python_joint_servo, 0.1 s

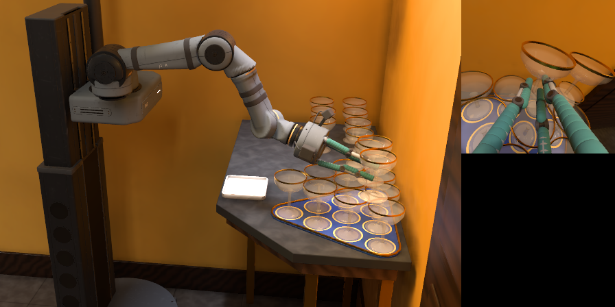R joints 72 -75 72 82 35 -58 127, 802 -189 151, 94 -21 -28, 13 -54 83, 25. Torso joints 815. Base. Camera 672 -1604 801, -15 90 -40, 99 17 1
arm.servo_j([1.263, -1.314, 1.257, 1.435, 0.611, -1.005, 2.209])
arm.gripper.move(0.025)
torso.move(0.815)
base.move(0.000, 0.000, 0.000)

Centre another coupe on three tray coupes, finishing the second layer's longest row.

arm.servo_j([1.321, -1.392, 1.223, 1.511, 0.639, -1.056, 2.234])
